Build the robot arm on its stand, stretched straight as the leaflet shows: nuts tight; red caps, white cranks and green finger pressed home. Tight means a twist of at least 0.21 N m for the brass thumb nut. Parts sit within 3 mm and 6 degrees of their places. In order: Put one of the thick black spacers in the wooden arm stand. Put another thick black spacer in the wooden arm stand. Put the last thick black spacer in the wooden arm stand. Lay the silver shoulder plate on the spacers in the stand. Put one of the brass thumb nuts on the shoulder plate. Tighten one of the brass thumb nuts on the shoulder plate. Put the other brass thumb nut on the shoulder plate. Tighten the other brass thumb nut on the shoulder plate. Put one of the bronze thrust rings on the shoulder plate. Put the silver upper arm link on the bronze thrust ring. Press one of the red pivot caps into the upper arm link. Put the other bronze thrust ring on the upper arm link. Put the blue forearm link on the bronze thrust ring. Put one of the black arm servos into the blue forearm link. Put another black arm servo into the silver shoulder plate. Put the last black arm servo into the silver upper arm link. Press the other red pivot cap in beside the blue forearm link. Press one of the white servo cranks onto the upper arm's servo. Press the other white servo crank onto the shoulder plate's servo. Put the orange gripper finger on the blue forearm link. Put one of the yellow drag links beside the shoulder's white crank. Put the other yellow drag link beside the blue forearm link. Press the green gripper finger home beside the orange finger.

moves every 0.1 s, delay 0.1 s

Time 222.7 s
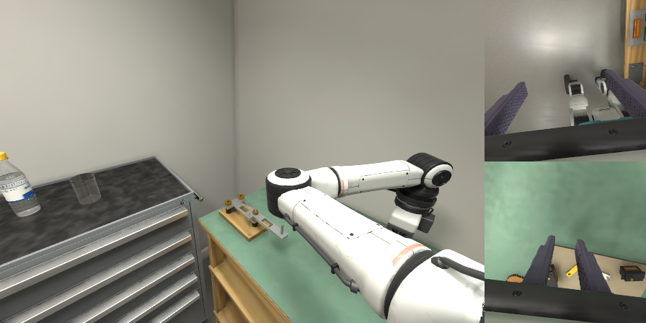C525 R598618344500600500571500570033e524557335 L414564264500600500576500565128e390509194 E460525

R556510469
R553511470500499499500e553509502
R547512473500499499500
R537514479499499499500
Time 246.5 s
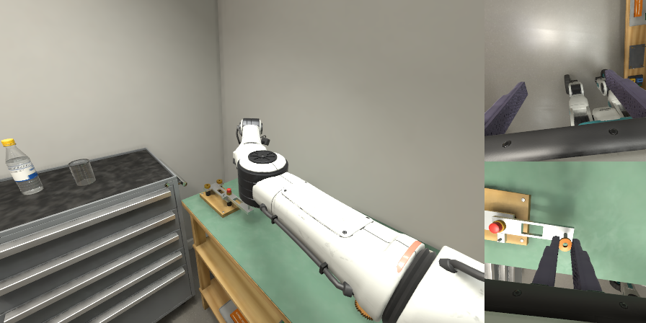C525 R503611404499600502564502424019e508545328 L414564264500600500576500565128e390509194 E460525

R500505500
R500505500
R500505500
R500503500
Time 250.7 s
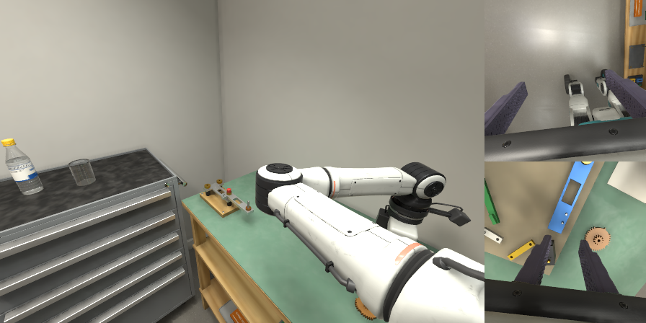C525 R593621341500600501440500420045e518553333 L414564264500600500576500565128e390509194 E460525

R532514476499514500500
R521518484500509499500
R511517492500505499500
R504513497
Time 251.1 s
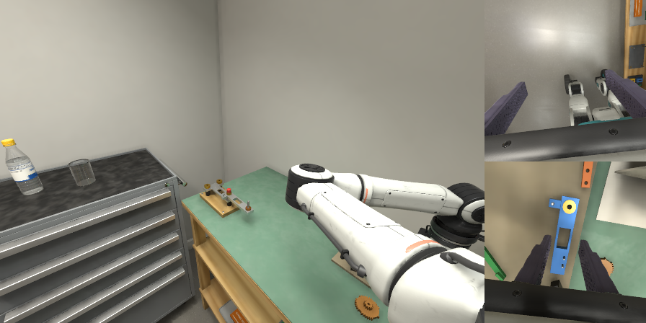C525 R607628330499600501424500435045e532556338 L414564264500600500576500565128e389509194 E460525

R501508500
hold
hold
hold
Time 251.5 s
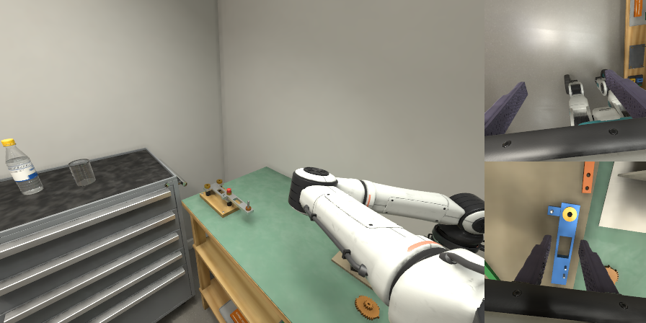C525 R608632330500600500423500436045e534558338 L414564264500600500576500565128e390509194 E460525

R500504500
R500509500
R500512500
R500512500e499509498
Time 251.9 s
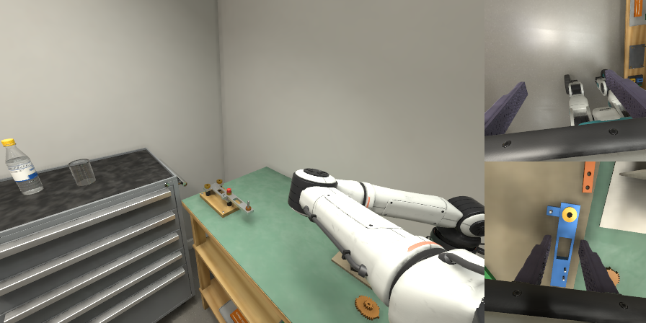C525 R608634330500600500423500436045e534558337 L414564264500600500576500565128e390509194 E460525

R500510500
R500506501
R500503500
hold
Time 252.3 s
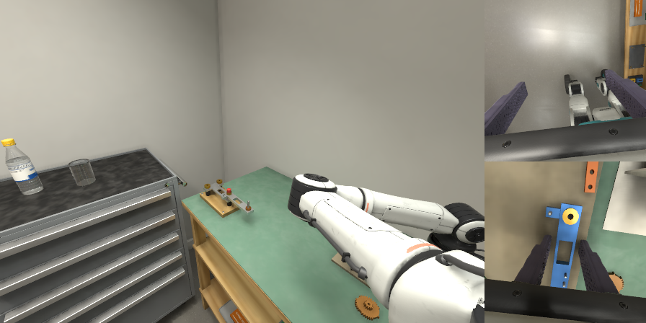C525 R608638330500600500423500436045e534561337 L414564264500600500576500565128e390509194 E460525

hold
R500500500500500500460
R500500500500500500460
R500500500500500500460
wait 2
R500500500500500500471
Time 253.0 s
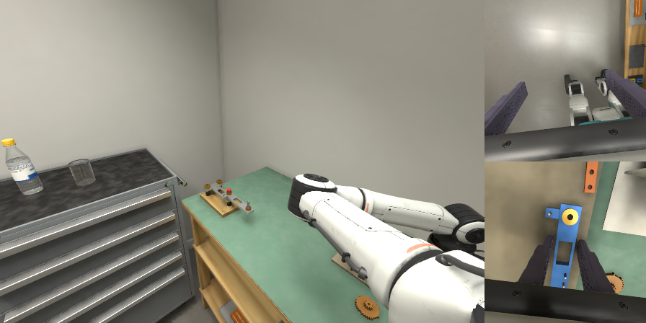C525 R608638330500600500423500436029e534561337 L414564264500600500576500565128e390509194 E460525

R500499500
R500496500
R500492500
R500486500
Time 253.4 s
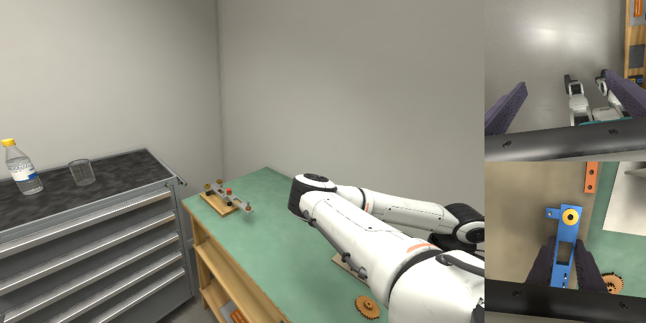C525 R608637330500600500423500436029e534561337 L414564264500600500576500565128e390509194 E460525

R500482500
R500485500
R500490500
R500495500
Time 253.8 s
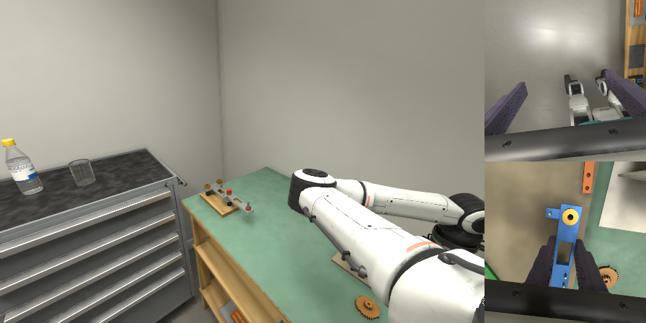C525 R608631330500600500423500436029e533558337 L414564264500600500576500565128e390509194 E460525

hold
hold
R498493502500498500500
R494486504500494500500
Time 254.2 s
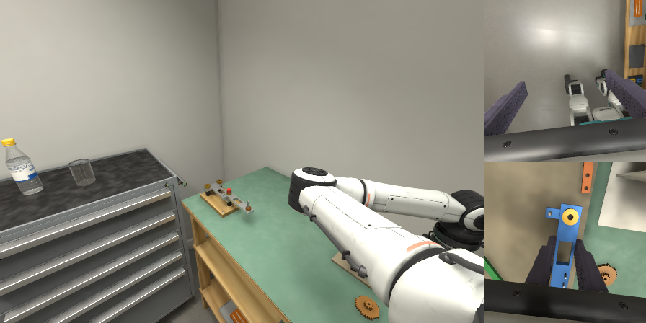C525 R608630330500600500423500436029e533558337 L414564264500600500576500565128e390509194 E460525

R484482511500486500500
R475481517500477500500
R468483522500470500500
R465486525500467501500
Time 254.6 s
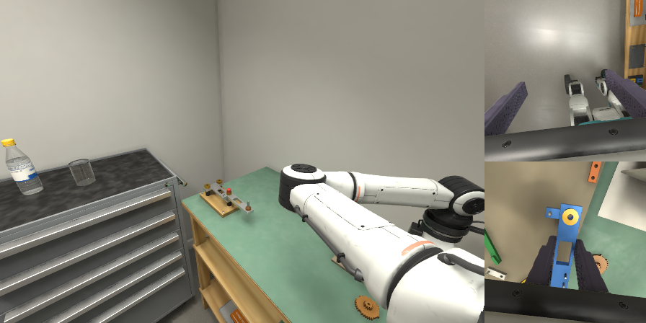C525 R602623334500600500439500421029e526555336 L414564264500600500576500565128e390509194 E460525

R464490525500467501500
R464492525501467500500
R464493525501466500500
R464493525500466501500e476500486
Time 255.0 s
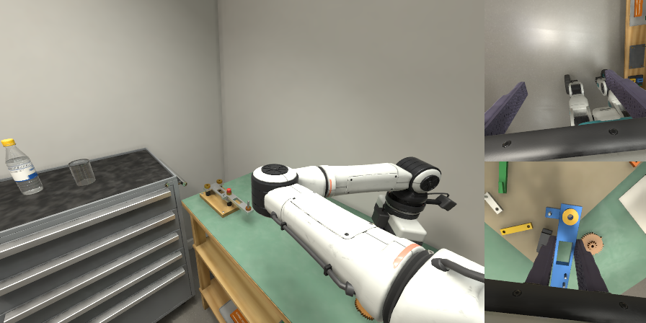C525 R586618345500600500485500401029e512553330 L414564264500600500576500565128e390509194 E460525

R464493525500467501500
R465493526501467501500
R464493526501466501500
R464493525501466500500
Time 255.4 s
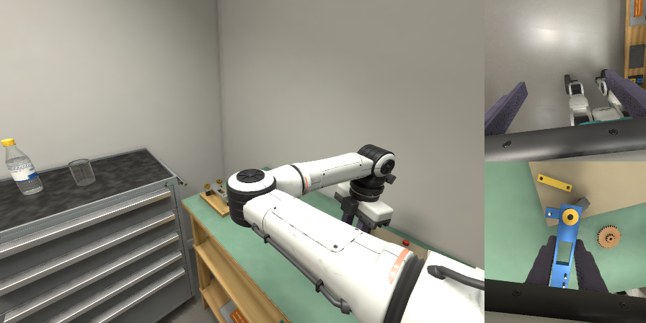C525 R570615356499600500536500407029e502552324 L414564264500600500576500565128e390509194 E460525

R464493525501467500500
R464493525501467500500
R464493525501467501500
R464493525501467501500
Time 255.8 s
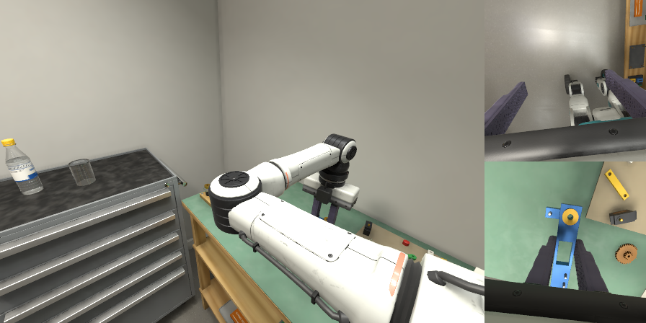C525 R554612367500600501578501437029e496551319 L414564264500600500576500565128e390509194 E460525

R464493525501466500500
R464493525501466500500
R465492525501467501500
R465493525501467501500
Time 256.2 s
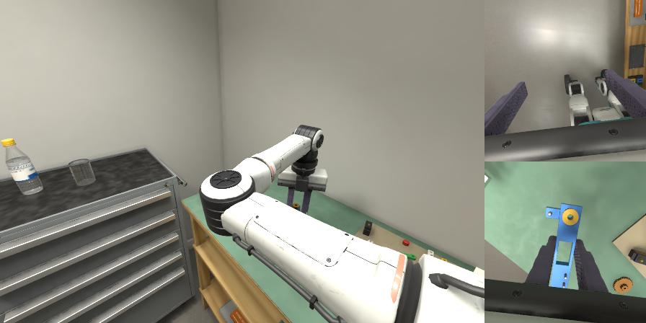C525 R538609377499600501599501484029e494549317 L414564264500600500576500565128e390509194 E460525

R465494525501467500500
R465495525501467500500
R468497523502470501500
R472500520502474501500
